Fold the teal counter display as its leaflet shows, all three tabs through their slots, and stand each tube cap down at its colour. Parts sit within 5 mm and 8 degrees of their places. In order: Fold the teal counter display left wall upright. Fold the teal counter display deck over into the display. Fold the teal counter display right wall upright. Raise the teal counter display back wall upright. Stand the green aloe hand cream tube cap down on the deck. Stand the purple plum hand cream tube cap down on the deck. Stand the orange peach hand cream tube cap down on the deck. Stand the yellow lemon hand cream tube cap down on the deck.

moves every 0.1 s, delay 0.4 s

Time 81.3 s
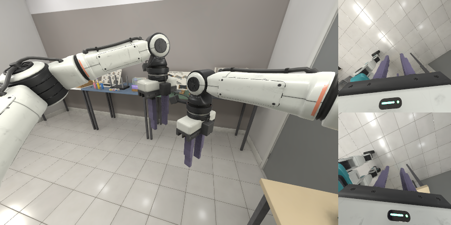C525 R518583329500600500573500568040e562514264 L489562352499600500573500568040e424515319

B462501478
B470501483
R499501501 L499501501 B478500488
B487500493
B496500496
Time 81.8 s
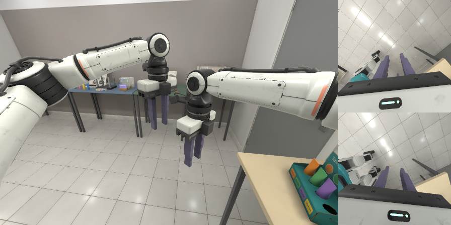C525 R518583330500600500573500568040e562514267 L489562352499600501574500568040e424516320

B507500490
B519499476
R502501502 B530499461
L504501502 B539498448
R502501501 B546497438
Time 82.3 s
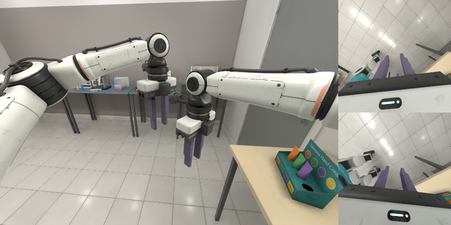C525 R518583330500600500573500568040e562514269 L489562352500600501573500568040e424516322

B551497432
R502500500 B552497431
B550497434
B544497441
B536498451
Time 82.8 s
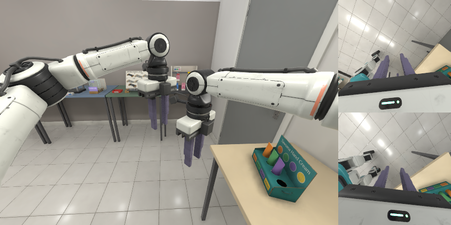C525 R519583329500600500573500568040e566514269 L489562352500600500574500568040e429516326

B527499464
R498499499 B516500479
R497499499 L497499499
hold
hold
